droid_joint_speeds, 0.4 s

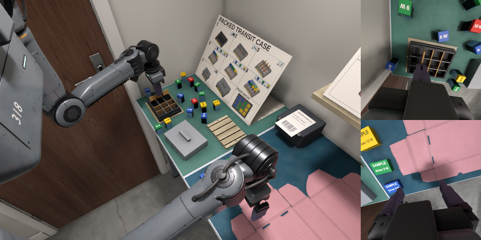R joints -2 -1 -10 103 -5 -102 15, 414 -168 134, 0 0 -100, 0 -100 0, 94. L joints -6 -4 30 99 -5 -93 -19, 349 417 76, 0 0 -100, 11 -99 0, 2. Torso joints 596. Base. Camera 239 -351 739, 15 64 -75, 92 -37 -13

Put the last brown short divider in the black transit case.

[0.00, 0.00, 0.00, 0.00, 0.00, 0.00, 0.00, 0.00, 0.00, 0.01, 0.01, -0.06, 0.00, 0.05, -0.01, 1.00, 0.000, 0.000, 0.000, 0.000]
